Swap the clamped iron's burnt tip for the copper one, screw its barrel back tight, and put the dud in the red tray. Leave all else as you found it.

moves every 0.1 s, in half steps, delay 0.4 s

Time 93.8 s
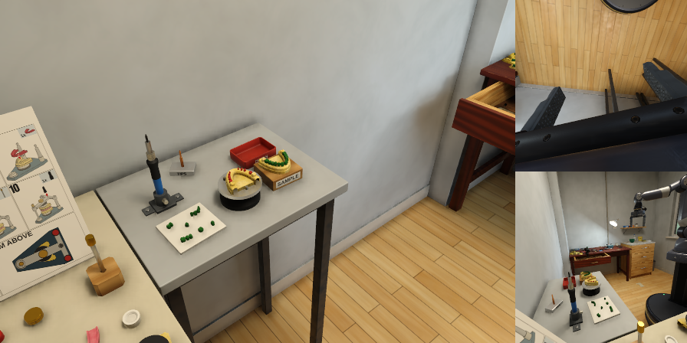C537 R630573368500600499448500415110e639499286

hold
B503499500
B509498500
B519496500
B529493500
B537491500
B544489501
B552487501
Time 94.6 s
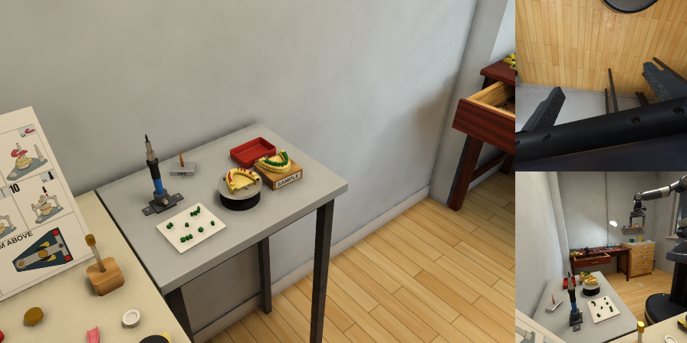C537 R628573369500600500448500415110e638499287

B557486500
B562485500
B565484501
B566484501
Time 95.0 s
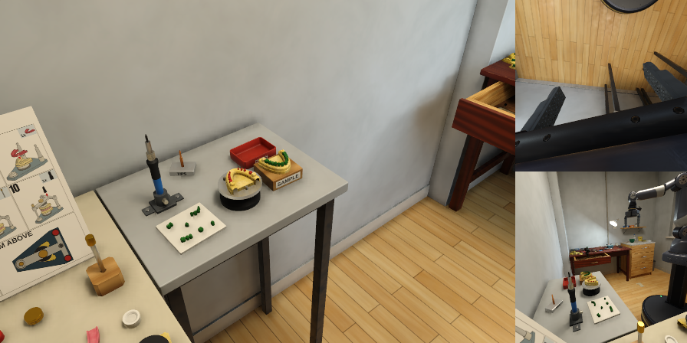C537 R613573384500600500448500414110e623499302

B567484500
B565484500
B563484500
B561485501
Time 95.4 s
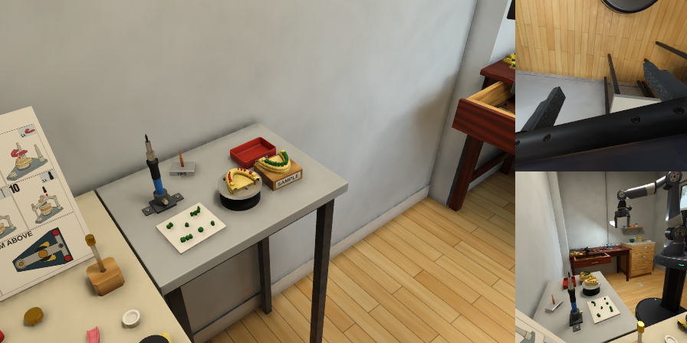C537 R595573401500600499448500414110e608499317

B555487501
B548488500
B541490500
B533492500
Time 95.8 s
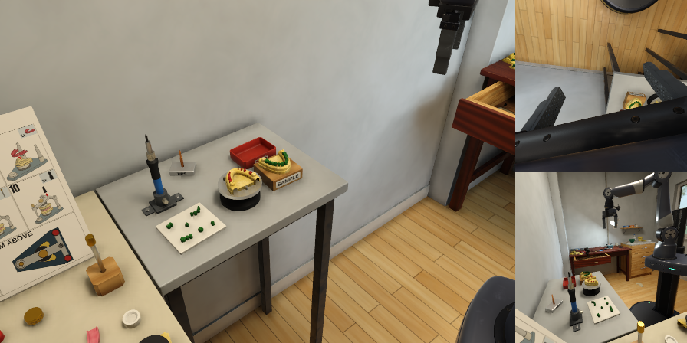C537 R574574422500600499448500414110e587499338

R502498497 B525494500
B516496500
hold
hold
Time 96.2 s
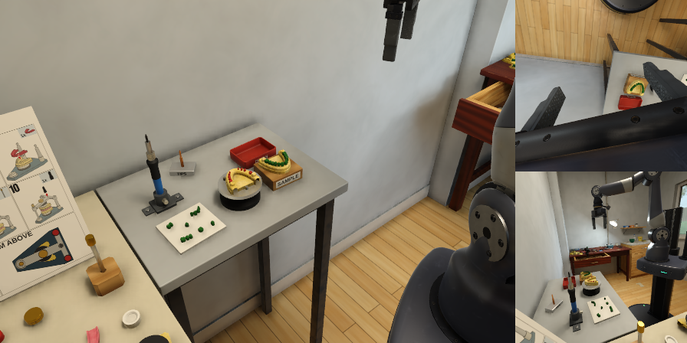C537 R558574438500600499448500414110e568499356

hold
R475504495500516500460 B501500500
R446508490500532500460
R420510488500538500460
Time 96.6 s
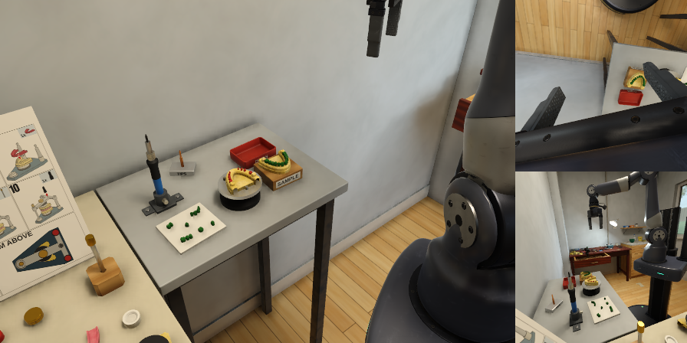C537 R555574441500600499448499414110e565499359

R404512483500538500460
R396514481499538502460
R394514480501538503460
R394514480501538503463
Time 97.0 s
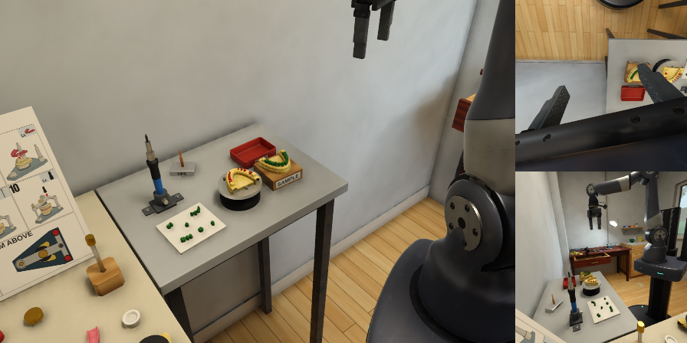C537 R547575439500600499436500423091e564499359

R394514480499538502500
R393516482499540502500
R393516482499538502500
R393514482502538501500
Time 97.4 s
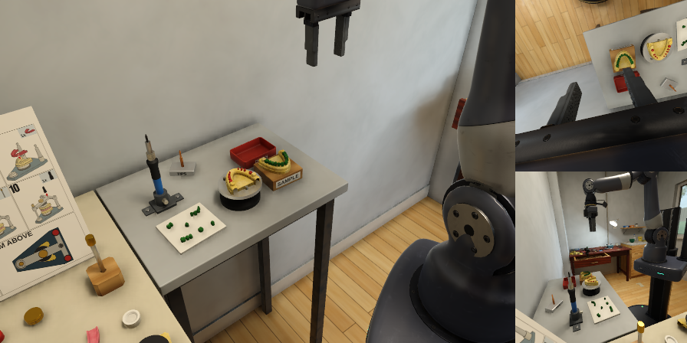C537 R522578435500600500415500448051e558500361

R393514482502538501500
R395514483499540502500
R395516483499540502500
R394516480499538502500
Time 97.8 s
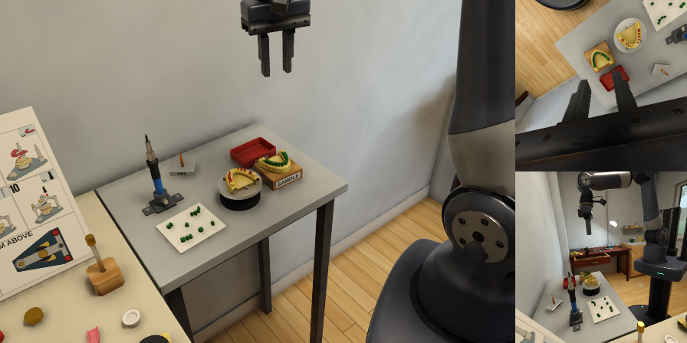C537 R501581431500600499404500471032e551502364

R394516480501538503500
R396518481501538503500
R398518482499538502500
R398520482499540502500
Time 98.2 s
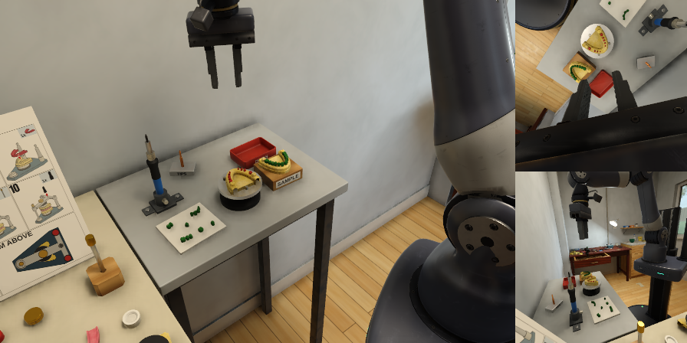C537 R475585427500600500400501503032e535509370

R404520483500538500500
R424520485500538500500
R450518491501536503500
R477510496501522503500
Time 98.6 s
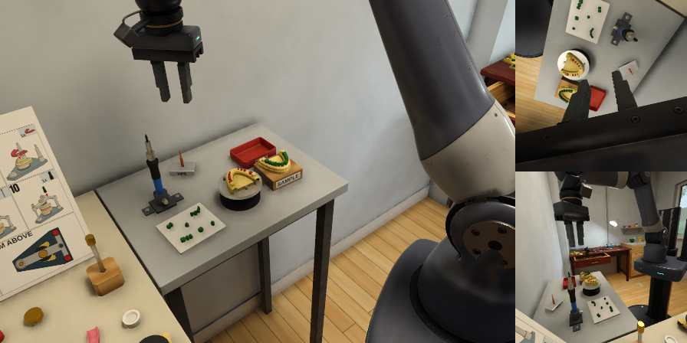C537 R452589423500600500405500532032e520518374

hold
R503498499
R503498499500500500500
hold
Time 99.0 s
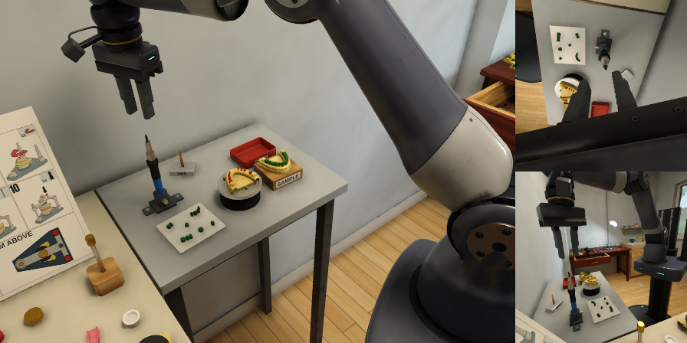C537 R440593421500600500416500554032e511526376

hold
hold
hold
R504496500
R507496499
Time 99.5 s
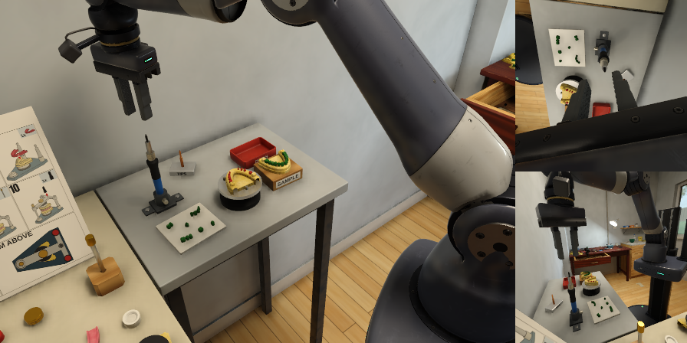C537 R440593421500600500416500554032e511526376

hold
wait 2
R502518505500516500500
R500538512500532500500
R500558512500536500500
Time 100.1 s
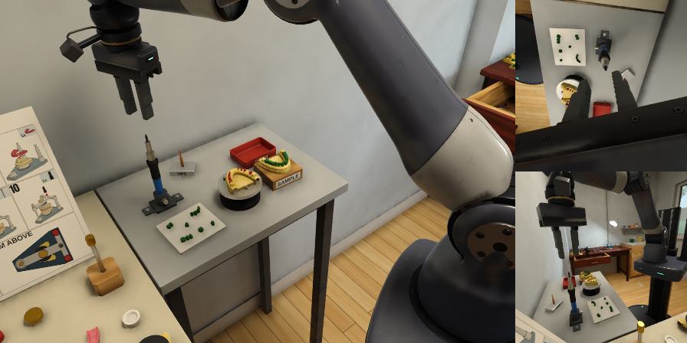C537 R440593421500600500416500554032e512526375

R501568507500536500500
R503574504500538500500
R502570501500538500500
R503556499499536502500
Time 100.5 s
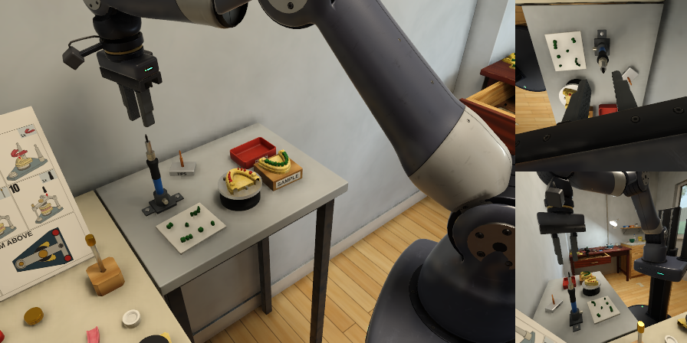C537 R440599422500600500425500566032e511527377

R503538499499540502500
R503518499500566500500
R501506498500594500500
R501498498500606500500
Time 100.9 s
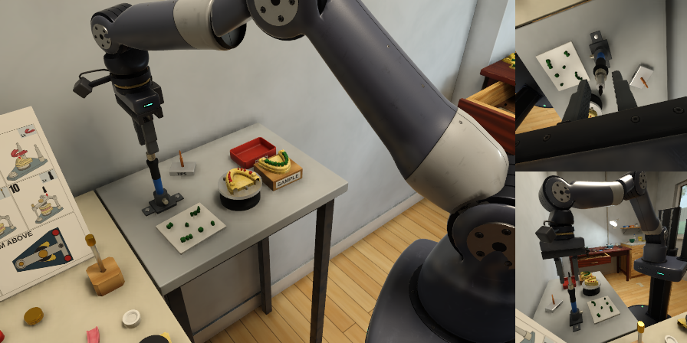C537 R440614423501600500446501584032e508531379

R503498499500600500500
R502498501500564500500
hold
R503498499500504500500
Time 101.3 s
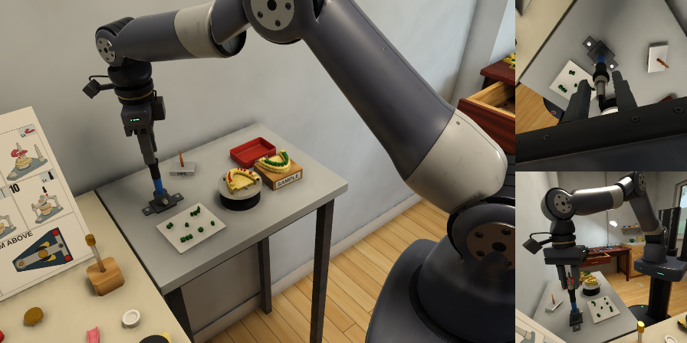C537 R440618423501600499509501600032e507532379

hold
hold
R503498499502472501476
R503498499502440501500
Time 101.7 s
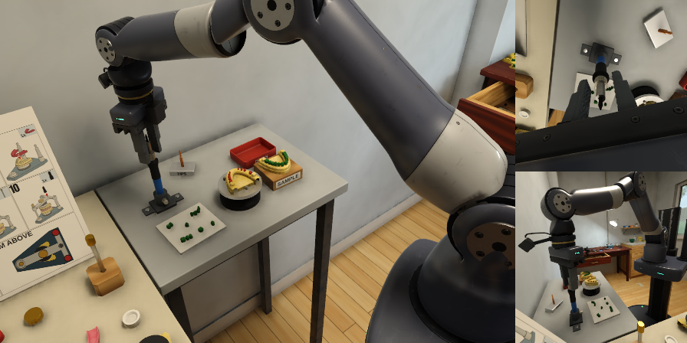C537 R440618423501600499537500593032e507533379

R501498498500416500500
R501500498500402500500
R501500498500396500500
R501500498500392500500
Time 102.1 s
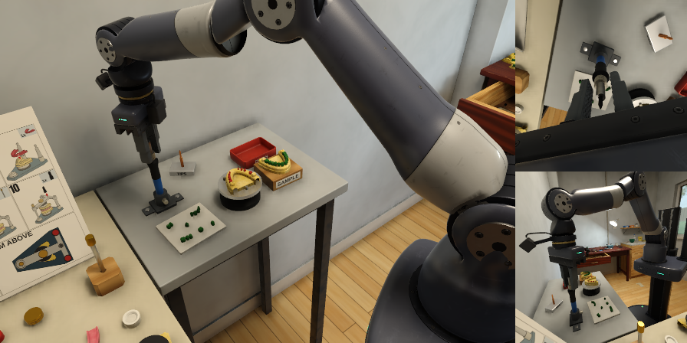C537 R440618423500600500516500599018e507532379

R501498498500392500500
R501498498500392500500
R501498498500392500500
R502498497500392500500
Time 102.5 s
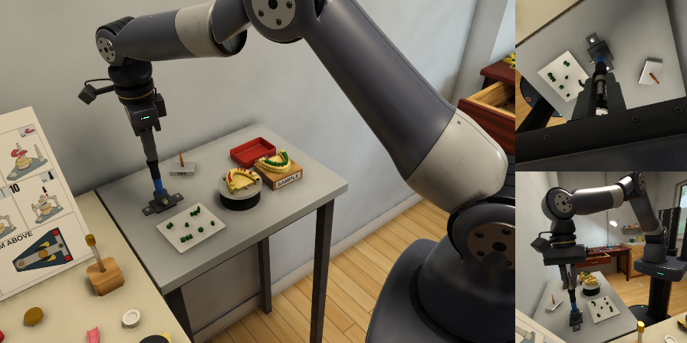C537 R440618423500600500452500588015e507532379

R504498497500394500500
R504498497500392500500
R504498497500392500500
R504498497500394500500
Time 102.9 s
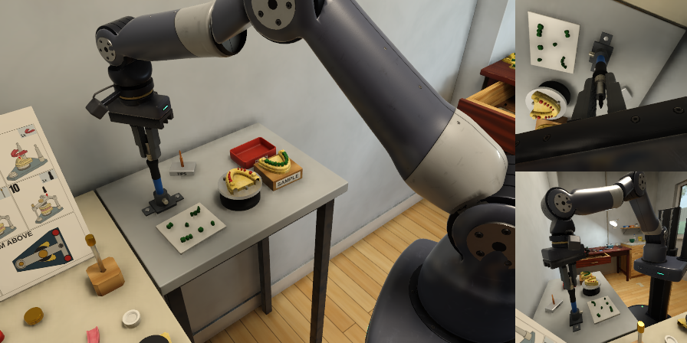C537 R440618423500600500401500516015e507532379

R504498497500392500500
R504498497501392498500
R504498497501392498500
R504498497500394500500
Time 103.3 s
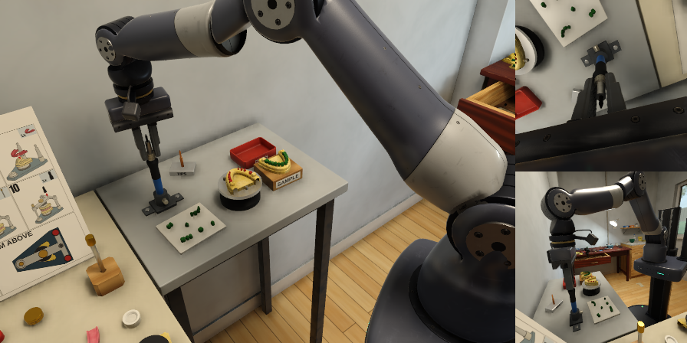C537 R440618423500600500414500448015e507532379

R505498498500394500500
R505498498500392500500
R505498498501392498500
R505498498501392498500
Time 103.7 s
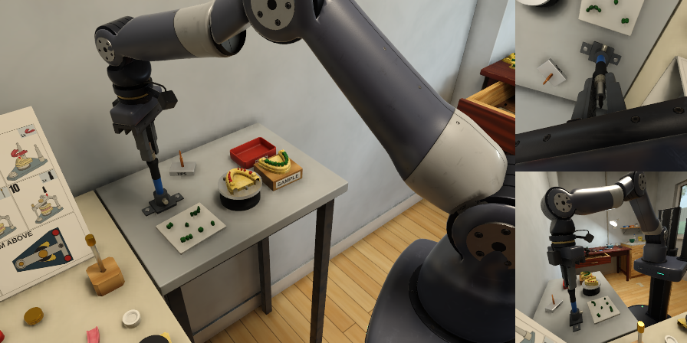C537 R440618423500600500488500401015e507532379

R504498500500394500500
R504498500500392500500
R504498500500394500500
R504496500500394500500
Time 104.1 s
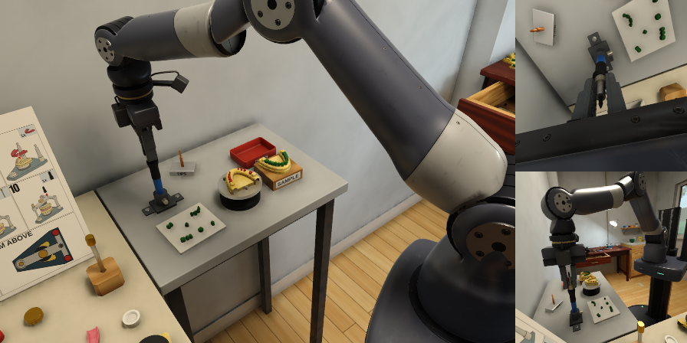C537 R440618423500600500555500417015e507532379

R504496500500392500500
R504494500502392501500
R503494499502392501500
R502492501500400500500
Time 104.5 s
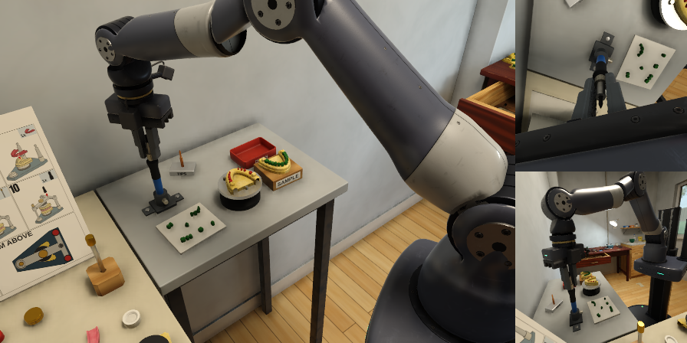C537 R440618423500600499598500482015e507532379

R502492501500438500500
R502492501502478501500
hold
hold
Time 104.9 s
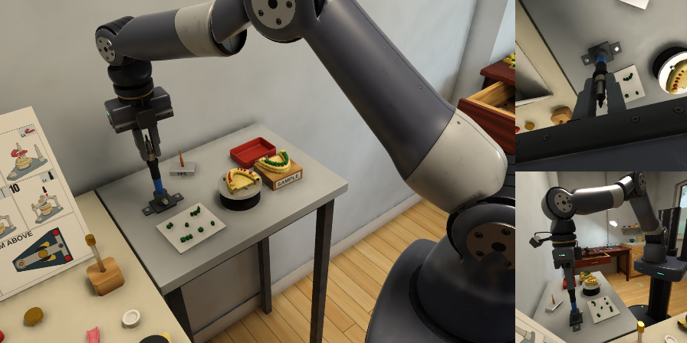C537 R440618423500600500581500558015e507532379

R503498499500500500500
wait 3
R503496499500528500510
R503494499500560500507
R503494499500582500500
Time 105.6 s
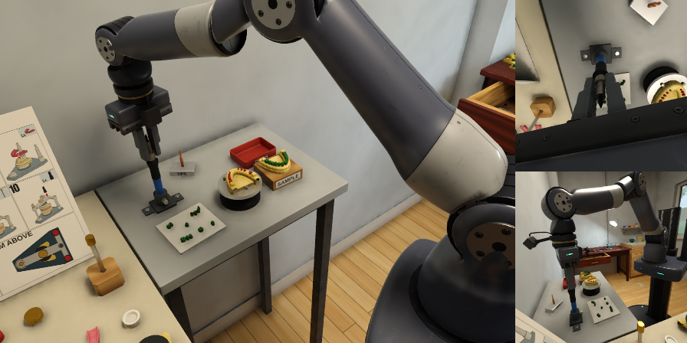C537 R440618423500600500569500572015e507532379

R502500501500598500500
R502502501500606500500
R503502499500606500500
R503502499500606500500
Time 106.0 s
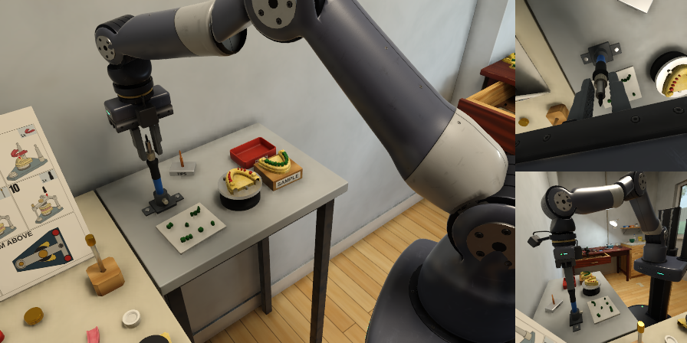C537 R440617423500600500591500542022e507532379

R503500499500608500500
R503500499500608500500
R503498499500608500500
R501498498500606500500
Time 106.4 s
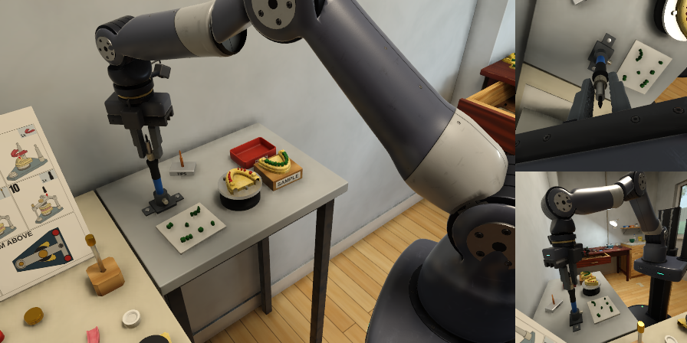C537 R440618423500600500596499473022e507532379

R500498500500608500500
R502498501500608500500
R503498499500608500500
R503498499499608502500
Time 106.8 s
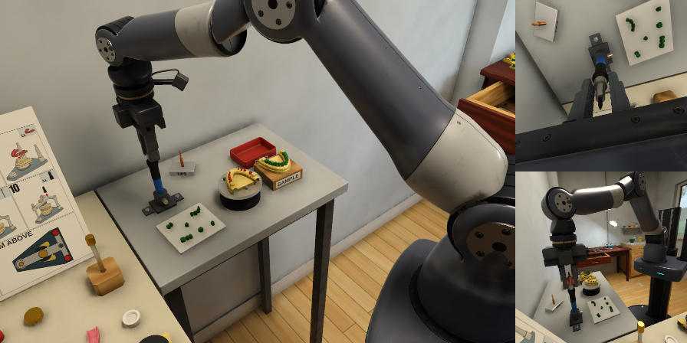C537 R440618423501600500547500412022e507532379

R503498499499608502500
R503498499500606500500
R503500499500608500500
R502500501500608500500
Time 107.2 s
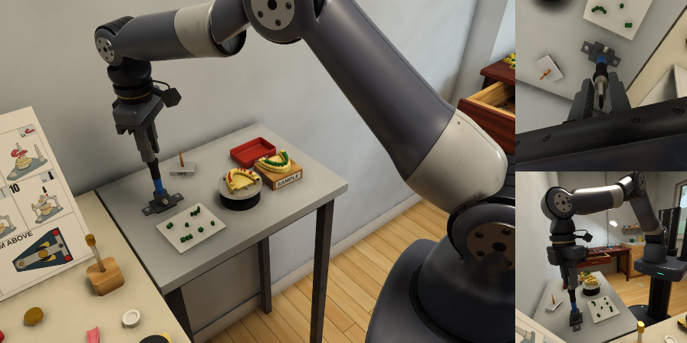C537 R440618423501600500469500405022e507532379

R502498501500608500500
R503498499500608500500
R501498498500606500500
R501498498500606500500
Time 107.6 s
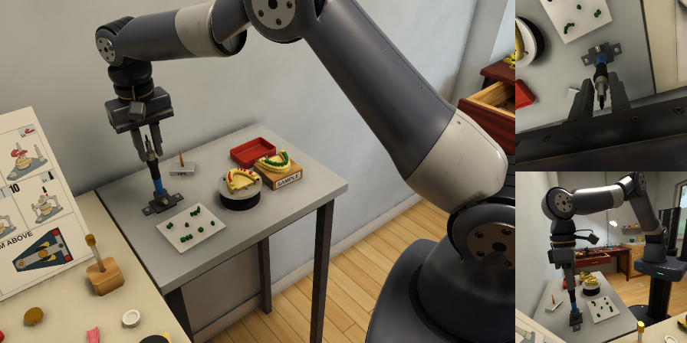C537 R440618423500600500406500466022e507532379

R503498499500606500500
R503498499502608501500
R502498501502608501500
R503498499499608502500
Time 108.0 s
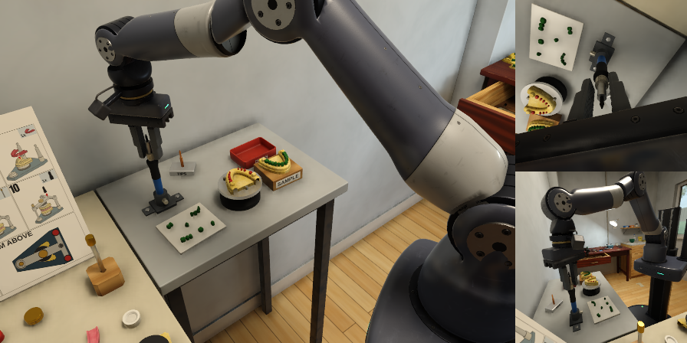C537 R440618423501600500410501545022e507532379

R503498499499608502500
R502498501500606500500
R502500501500600500500
R503500499500562500500
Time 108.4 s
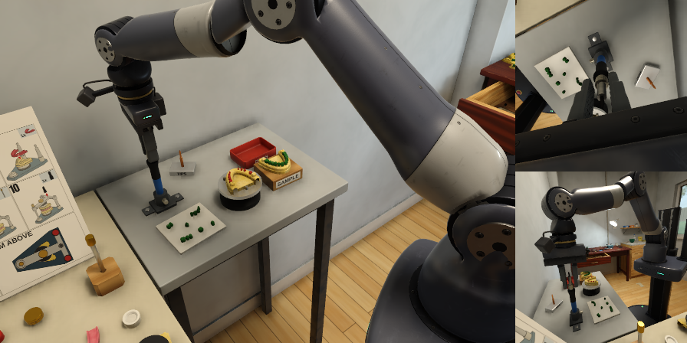C537 R440618423500600500470500596022e507532379

R503498499500522500500
hold
hold
hold
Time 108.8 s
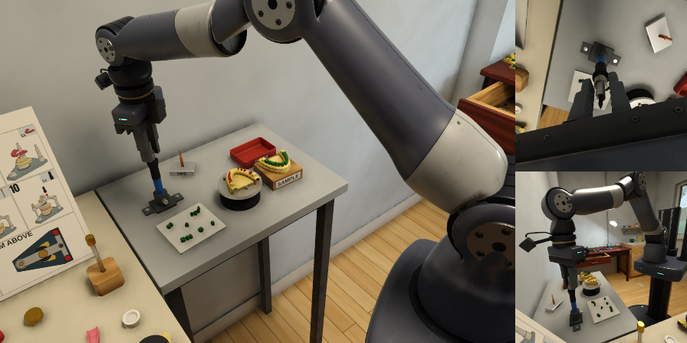C537 R440618423500600500534500594022e507532379

hold
R501498498
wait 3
R502500501500474500485
R502500501500442500500
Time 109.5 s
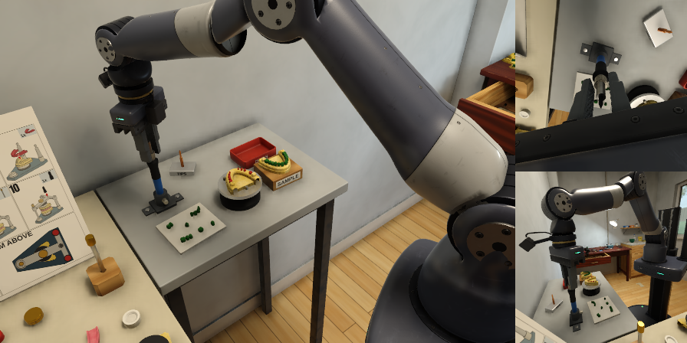C537 R440618423501600500537500593022e507532379

R502498501500416500500
R503498499500402500500
R503498499500396500500
R503498499500392500500
R503498499500392500500
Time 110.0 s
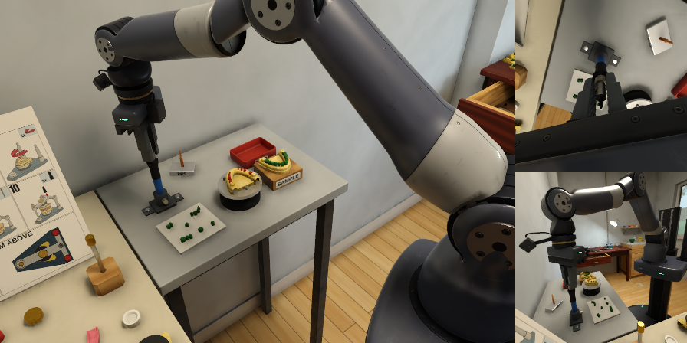C537 R440618423501600500517500599016e507532379

R503498499500392500500
R503498499500392500500
R503498499500392500500
R503498499500392500500
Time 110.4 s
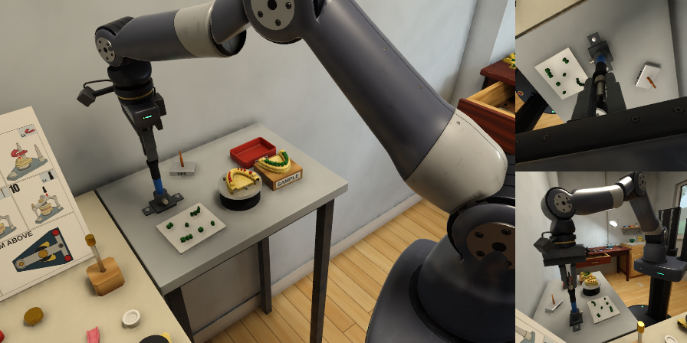C537 R440618423501600500444500583015e507532379

R503498499500394500500
R503498499500392500500
R503498499500392500500
R503498499500392500500
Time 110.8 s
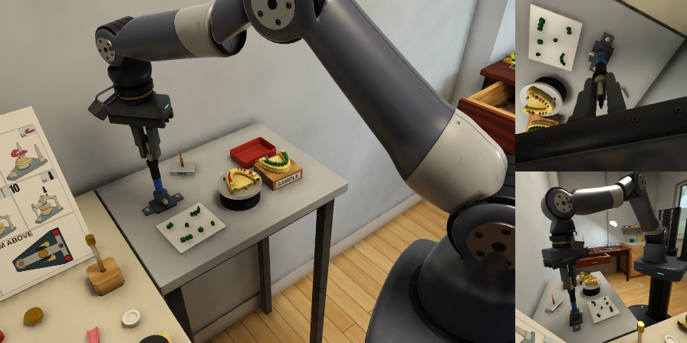C537 R440618423500600500400500507015e507532379

R503496499500394500500
R503496499500394500500
R503496499500392500500
R503496499500392500500
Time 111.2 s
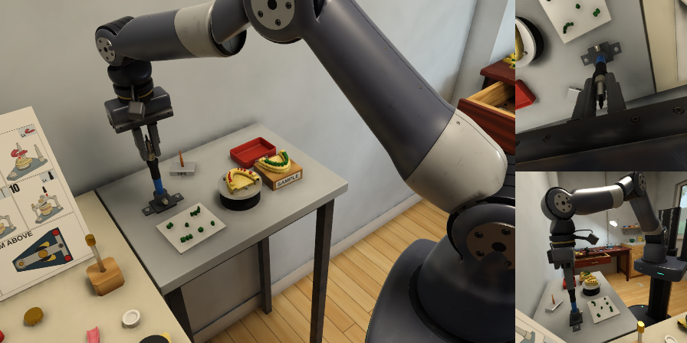C537 R440618423500600500426500432015e507532379

R503496499500392500500
R503496499500392500500
R503496499502392501500
R503496499502392501500
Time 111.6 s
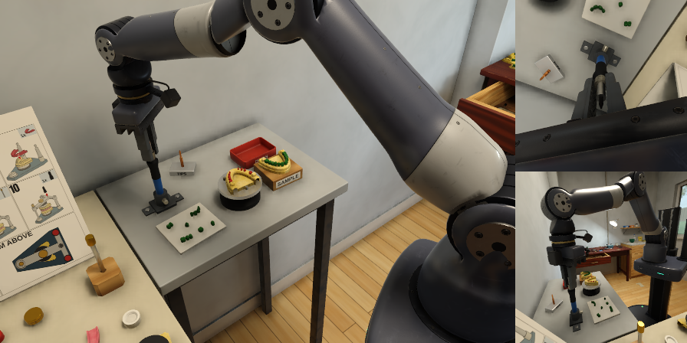C537 R440618423500600500487500401015e507532379

R503496499500392500500
R503496499500392500500
R503494499500394500500
R503494499500392500500
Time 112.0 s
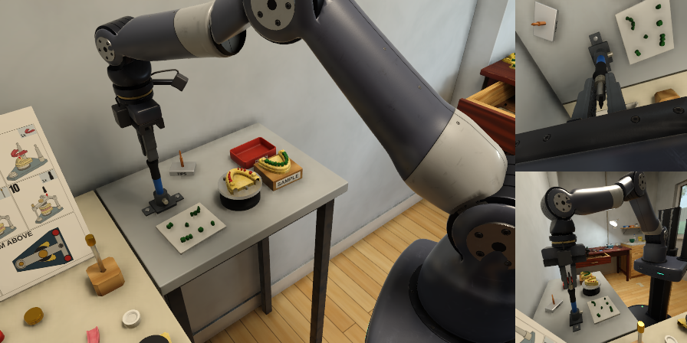C537 R440618423500600500563500422015e507532379

R503492499502392501500
R503492499502392501500
R503490499500400500500
R503490499500436500500
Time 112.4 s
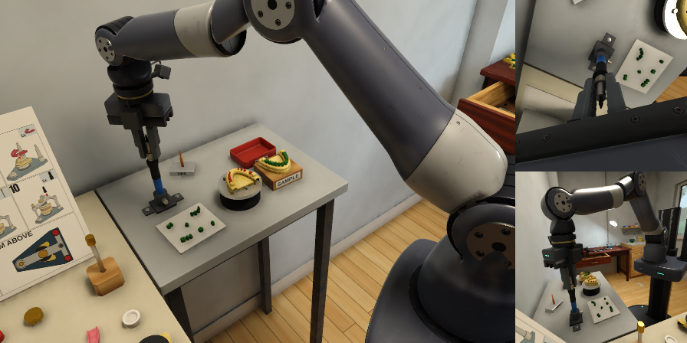C537 R440618423501600500600499501015e507532379

hold
R503490499500496500500
hold
hold
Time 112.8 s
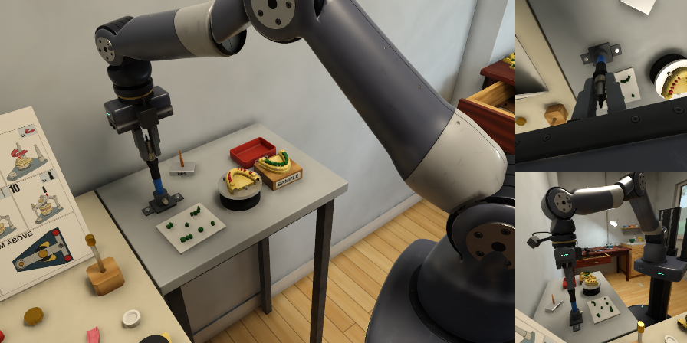C537 R440618423501600500576500565015e507532379

R503498499
hold
hold
hold
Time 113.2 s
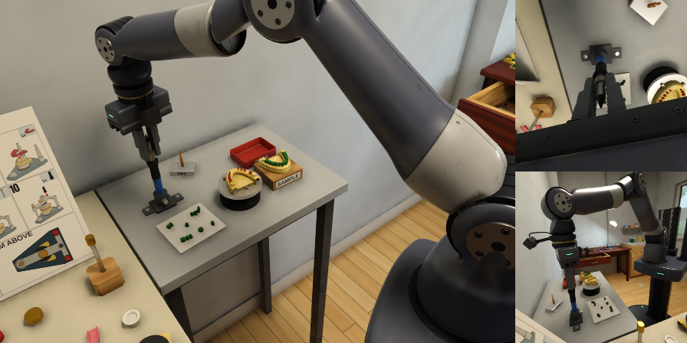C537 R440618423501600500569500572015e507532379

R503496499500528500510
R503492499500558500507
R503494499500584500500
R503500499500598500500
R502502501500606500500
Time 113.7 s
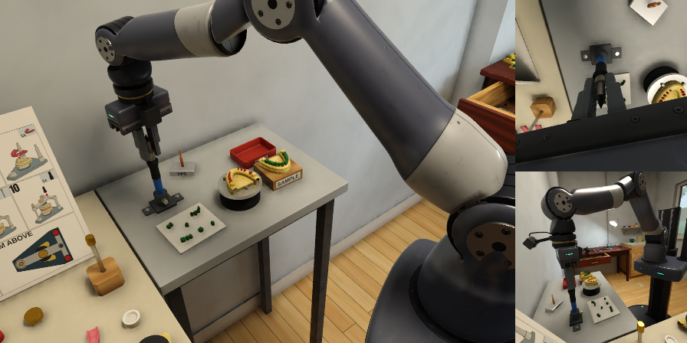C537 R440618423500600500571500571015e507532379

R502502501500608500500
R503502499500608500500
R503500499500608500500
R503498499500606500500
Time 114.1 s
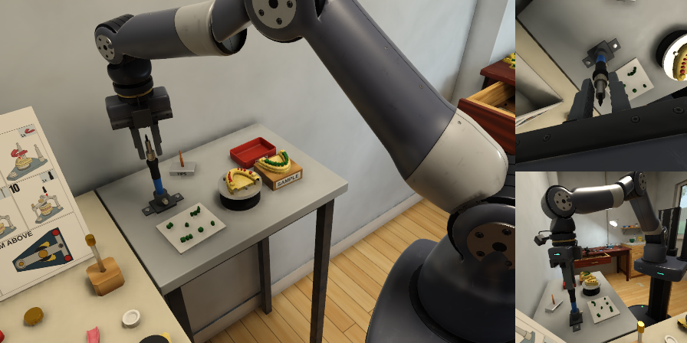C537 R440617423500600500597500523022e507532379

R503500499500608500500
R501500498499608502500
R501498498499608502500
R502498501500608500500
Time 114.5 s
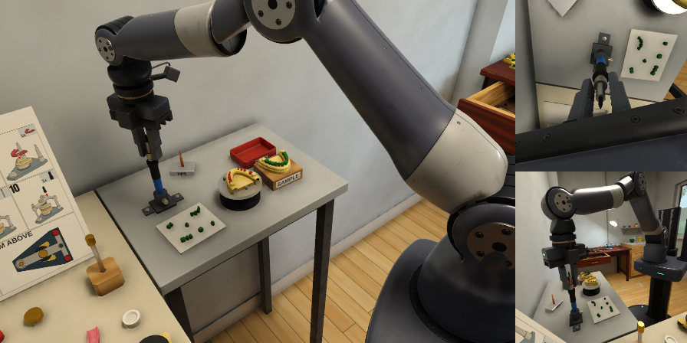C537 R440618423501600500584500445022e507532379

R502498501500608500500
R503498499500608500500
R503498499500608500500
R503498499500606500500
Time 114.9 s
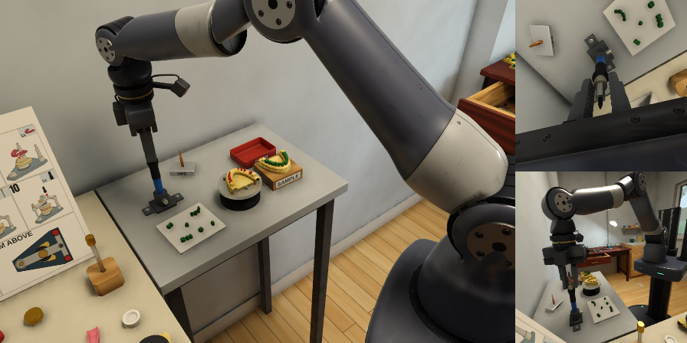C537 R440618423500600500519500402022e507532379

R503498499500606500500
R503498499499608502500
R502498501499608502500
R502498501500608500500
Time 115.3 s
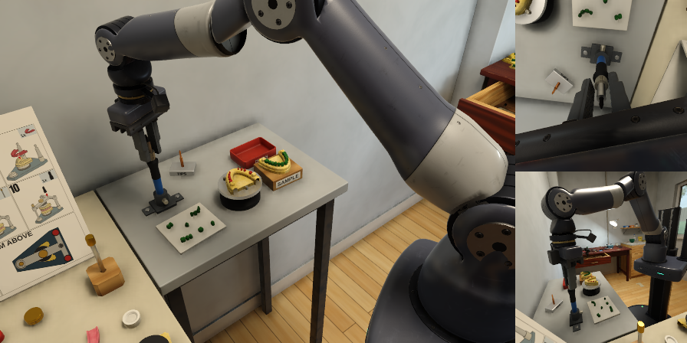C537 R440618423501600500434500425022e507532379

R501500498500608500500
R501498498500606500500
R503498499500608500500
R503498499500608500500
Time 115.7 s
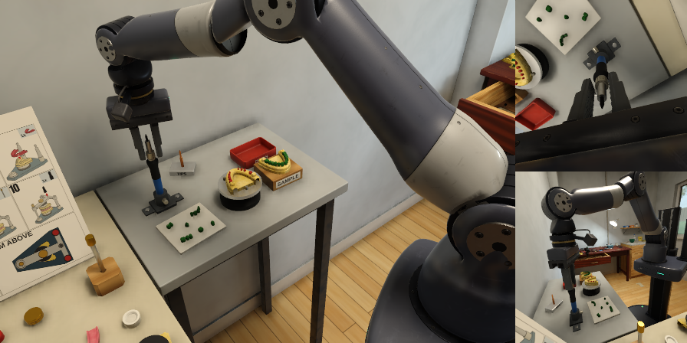C537 R440618423500600500400500496022e507532379

R503498499500608500500
R502498501500608500500
R502498501502606501500
R503498499502606501500
